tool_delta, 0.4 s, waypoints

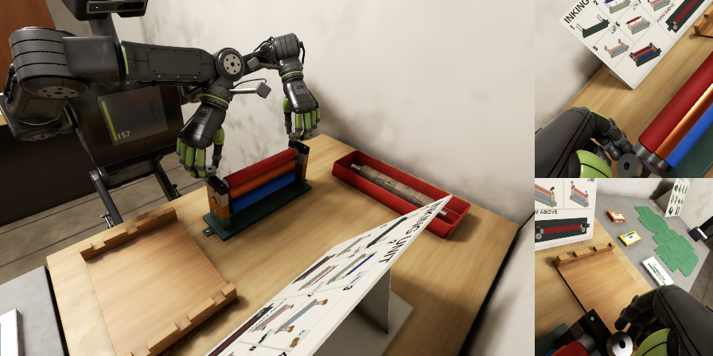R -118 337 479, 0 100 -1, -46 -1 -89, 29, tips 13 27 123, 23 72 125, 4 69 125, -13 66 122, -27 68 109. L 83 332 659, -1 100 1, -43 -1 91, 28, tips 18 -29 124, 22 -71 125, 3 -71 125, -12 -68 122, -28 -70 109. Base. Camera 1321, 2 60 80, 100 -3 0

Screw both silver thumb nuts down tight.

R498501499501500409505t502496501i499500500m500502501r500505500l500505500 L501499500500500409503t498505500i500501500m500502500r500497500l500496500 B500500500
